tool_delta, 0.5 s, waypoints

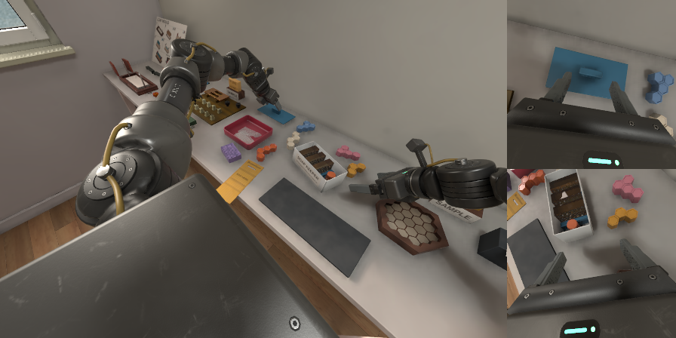R 336 421 323, -25 76 60, 92 0 39, 100. L 96 456 822, 44 79 42, 69 0 -73, 71. Base. Camera 522, 0 75 66, 100 0 0

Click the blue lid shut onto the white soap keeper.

R500501501500500500501 L498500547500502500500
